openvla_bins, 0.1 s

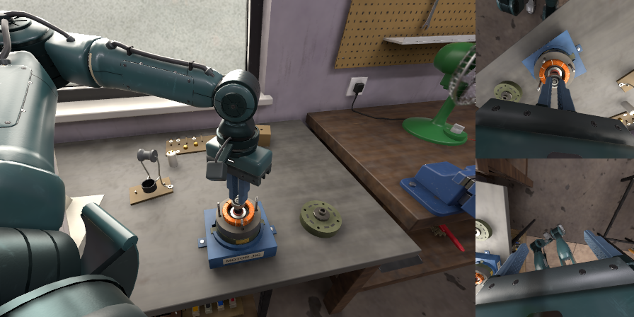R 395 168 176, 0 79 62, 57 51 -65, 110. L 1 75 434, 0 79 61, -83 -34 44, 12. Base. Camera 474, 0 -79 -61

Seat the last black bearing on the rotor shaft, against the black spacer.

128 128 128 128 128 128 255 128 131 130 128 128 128 28 128 128 128
